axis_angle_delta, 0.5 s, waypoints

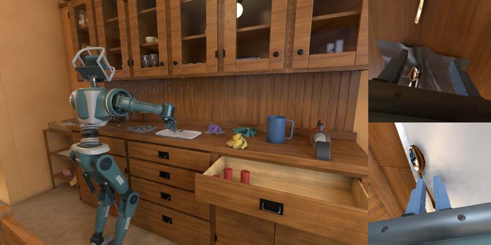R 529 -290 214, 67 1 -74, -74 -4 -67, 14. L 491 205 274, -1 1 -100, 100 1 -1, 70. Base. Camera -770 -1289 599, 80 56 -20, 57 -82 -3

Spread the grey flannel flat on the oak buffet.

right position: -1.7 0.0 1.7
base: 0.0 0.0 0.0
